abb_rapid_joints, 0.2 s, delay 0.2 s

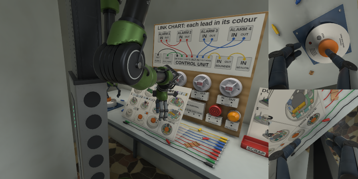R joints -28 -35 118 32 -55 127, 238 -80 135, -1 1 -100, -35 -94 -1, 67, tips 0 -43 145, 12 42 146, -12 41 146. L joints 57 -15 97 -36 -96 -68, 164 463 84, 3 0 -100, -98 20 -3, 64, tips 0 41 145, 12 -40 147, -12 -40 146. Torso joints 823. Base. Camera -221 -655 474, 45 85 -27, 89 -46 1
T_ROB_R: MoveAbsJ [-28.4,-34.8,118.0,31.8,-55.4,126.9], vmax, fine, tool0;
T_ROB_R: g_MoveTo 67.3;
T_ROB_R: Set_thumb [0.0,-42.9,145.2];
T_ROB_R: Set_index [11.5,41.6,146.4];
T_ROB_R: Set_middle [-11.5,41.3,146.3];
T_ROB_L: MoveAbsJ [57.2,-15.3,97.5,-35.9,-96.4,-68.5], vmax, fine, tool0;
T_ROB_L: g_MoveTo 64.0;
T_ROB_L: Set_thumb [0.0,41.0,145.1];
T_ROB_L: Set_index [11.5,-40.4,146.7];
T_ROB_L: Set_middle [-11.5,-39.8,146.4];
Set_torso [823.1];
Set_base [0.0,0.0,0.0];

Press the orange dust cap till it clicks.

T_ROB_R: g_MoveTo 67.9;
T_ROB_R: Set_thumb [0.0,-43.5,145.2];
T_ROB_R: Set_index [11.5,41.2,146.4];
T_ROB_R: Set_middle [-11.5,41.7,146.3];
T_ROB_L: MoveAbsJ [57.5,-15.1,96.3,-35.7,-95.5,-68.2], vmax, fine, tool0;
T_ROB_L: g_MoveTo 64.6;
T_ROB_L: Set_thumb [0.0,41.2,145.1];
T_ROB_L: Set_index [11.5,-40.8,146.7];
T_ROB_L: Set_middle [-11.5,-40.2,146.5];
Set_base [0.0,0.2,0.0];
